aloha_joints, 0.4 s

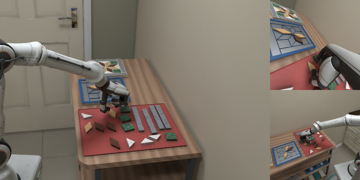R joints -42 6 114 -4 26 -10, 476 412 34, 0 0 -100, 72 69 0, 17, tips 24 40 154, 24 94 157, 9 62 105, -14 57 93, -30 56 84. Torso joints 378. Base. Camera 520 -857 891, 4 86 -50, 100 -1 6
[-0.738, 0.101, 1.994, -0.078, 0.458, -0.173, 0.13, 0.024, 0.040, 0.154, 0.024, 0.094, 0.157, 0.009, 0.062, 0.105, -0.014, 0.057, 0.093, -0.030, 0.056, 0.084, 0.378, 0.000, 0.000, 0.000]

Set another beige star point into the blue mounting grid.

[-0.739, 0.105, 1.999, -0.075, 0.447, -0.169, 0.13, 0.024, 0.040, 0.154, 0.024, 0.094, 0.157, 0.009, 0.062, 0.106, -0.014, 0.057, 0.094, -0.030, 0.056, 0.085, 0.378, 0.000, 0.000, 0.000]
